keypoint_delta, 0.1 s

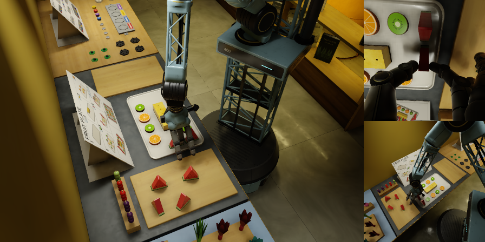R -21 1053 841, 0 100 1, 39 0 -92, 21, tips 0 -25 176, 30 108 169, 0 20 178, -30 108 169. Base. Camera 1129, 0 75 66, 100 0 0

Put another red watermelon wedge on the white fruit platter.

R500484500498500504502500496t500497500i500500500m500503500r500500500 B500500500
